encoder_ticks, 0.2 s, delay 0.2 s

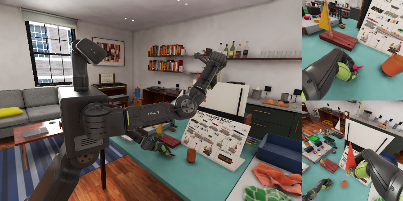R joints 94 19 -28 49 67 -97 11, 627 -164 1263, -14 40 -90, 94 35 1, 0, tips 16 41 124, 20 53 123, 6 51 122, -10 40 66, -22 39 60. L joints 46 10 -86 82 -11 -76 153, 548 -37 798, 55 -48 -68, -65 -76 0, 14, tips 15 -27 125, 16 -67 125, 6 -44 74, -10 -40 66, -22 -39 60. Torso joints 444. Base. Camera -73 -717 1404, 54 81 -24, 84 -54 3
3112,2268,1725,2605,2811,939,2168,0,16,41,124,20,53,123,6,51,122,-10,40,66,-22,39,60,2572,2165,1068,2982,1925,1186,3791,14,15,-27,125,16,-67,125,6,-44,74,-10,-40,66,-22,-39,60,444,0,0,2048

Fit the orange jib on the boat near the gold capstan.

3112,2268,1725,2605,2811,939,2168,0,17,59,117,20,45,120,5,43,117,-10,40,66,-21,39,60,2572,2164,1068,2982,1925,1185,3792,11,15,-32,124,16,-66,125,6,-44,74,-10,-40,67,-21,-39,60,444,0,0,2048
